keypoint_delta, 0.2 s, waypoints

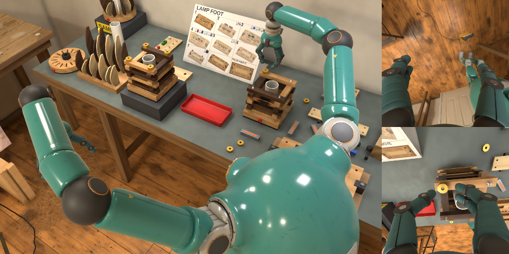R 287 893 1213, 1 100 0, 81 -1 -58, 37, tips 0 -27 146, 12 26 147, -12 27 147. L -392 754 601, 0 100 1, 84 -1 54, 126, tips 0 75 145, 12 -74 147, -12 -74 147. Base. Camera 1112, -4 73 69, 100 5 0

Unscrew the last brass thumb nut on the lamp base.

R492505502497499505501499494t500499500i500500500m500500500 L500500500 B500500500
